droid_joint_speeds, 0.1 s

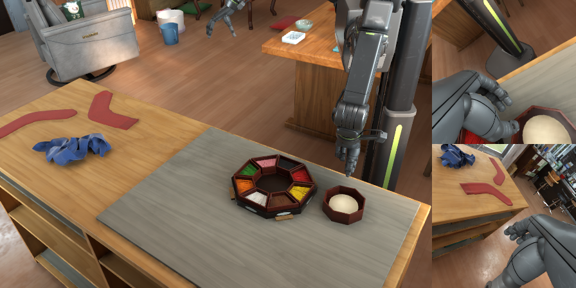R joints 123 26 -112 98 -98 67 -106, 565 -63 1135, 0 0 -100, 100 0 0, 81, tips 13 -10 103, 18 89 104, 3 90 105, -11 90 102, -24 88 86. L joints -6 140 -72 117 -9 39 7, 141 535 961, 9 35 -93, 25 90 36, 21, tips 13 -22 105, 20 -56 105, 5 -56 105, -8 -34 56, -18 -32 50. Torso joints 740. Base. Camera 333 1378 1681, 17 -79 -59, -99 -14 -9

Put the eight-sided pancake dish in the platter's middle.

[0.02, 0.05, 0.00, 0.06, -0.01, 0.00, 0.02, 0.00, 0.000, 0.000, 0.000, 0.000, 0.000, 0.000, 0.000, 0.000, 0.000, 0.000, 0.000, 0.000, 0.000, 0.000, 0.000, 0.03, 0.03, -0.03, 0.05, 0.00, -0.02, -0.02, 0.74, 0.000, 0.000, 0.000, 0.000, 0.000, 0.000, 0.000, 0.000, 0.000, 0.000, 0.000, 0.000, 0.000, 0.000, 0.000, 0.000, 0.002, 0.006, 0.00]
